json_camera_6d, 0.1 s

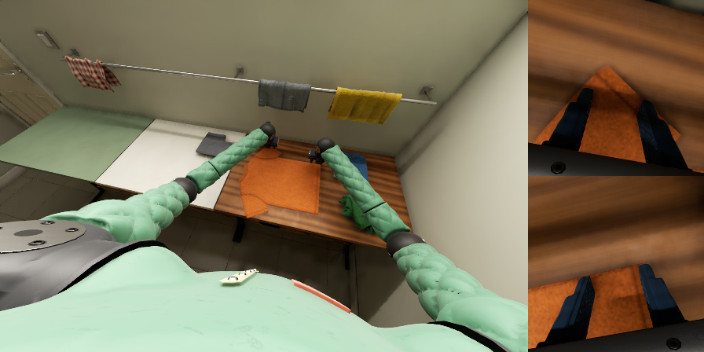R 308 -85 1039, 8 28 96, 97 19 -13, 44. L 38 -187 1114, 10 20 97, 97 19 -14, 44. Base. Camera 826, 0 -59 -81
{"right": {"position": [0.308, -0.085, 1.039], "rotation": [0.220, -0.941, 0.256, 0.972, 0.191, -0.133], "gripper": 0.044}, "left": {"position": [0.038, -0.187, 1.114], "rotation": [0.215, -0.961, 0.177, 0.972, 0.192, -0.138], "gripper": 0.044}, "base": [0.000, 0.000, 0.000]}

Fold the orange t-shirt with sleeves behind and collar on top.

{"right": {"position": [0.308, -0.083, 1.041], "rotation": [0.220, -0.941, 0.257, 0.972, 0.191, -0.133], "gripper": 0.044}, "left": {"position": [0.038, -0.185, 1.117], "rotation": [0.215, -0.960, 0.177, 0.972, 0.192, -0.138], "gripper": 0.044}, "base": [0.000, 0.000, 0.000]}
